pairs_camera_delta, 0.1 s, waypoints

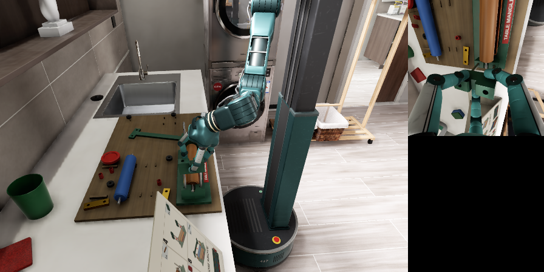R -36 83 772, -33 79 51, 84 49 -23, 33, tips 0 -24 152, 23 14 154, -20 12 154. Base. Camera 672, -2 -83 -56

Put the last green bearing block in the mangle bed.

position x=+0 y=+22 z=+15 rotation rx=+0.7 ry=-0.5 rz=-0.1 grip=-14 thumb thumb_x=+0 thumb_y=+4 thumb_z=-1 index index_x=-3 index_y=-2 index_z=-1 middle middle_x=+14 middle_y=-9 middle_z=-7 | base forward=+0 left=+0 turn_left=+0.0
